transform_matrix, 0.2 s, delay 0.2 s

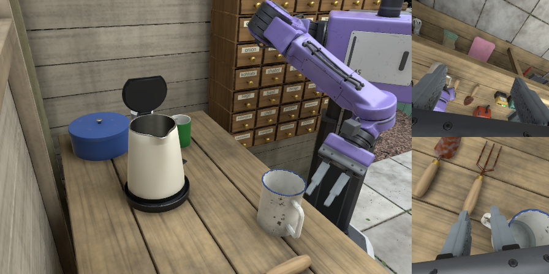R 633 -133 955, 57 -36 -74, -30 -93 22, 30. L 379 163 1220, 21 -13 -97, 53 85 0, 94. Camera 1189 -200 1360, -83 -27 -48, -33 95 3
right matrix: 0.764 -0.302 0.570 0.633 -0.094 -0.927 -0.364 -0.133 0.638 0.224 -0.737 0.955; gripper: 0.030
left matrix: -0.824 0.526 0.210 0.379 0.510 0.850 -0.128 0.163 -0.246 0.002 -0.969 1.220; gripper: 0.094

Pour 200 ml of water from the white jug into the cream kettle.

right matrix: 0.435 -0.686 0.583 0.618 -0.289 -0.720 -0.631 -0.120 0.852 0.106 -0.512 0.941
left matrix: -0.824 0.526 0.210 0.379 0.510 0.850 -0.129 0.163 -0.246 0.001 -0.969 1.220
